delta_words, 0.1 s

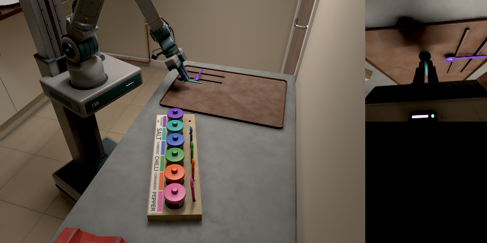R 11 626 1072, 48 87 -16, 31 0 95, 6. Base. Camera 679, 0 63 77, 100 1 0

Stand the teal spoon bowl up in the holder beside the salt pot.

R right 2 up 29 near 45 cw 20 close 6 B500500500
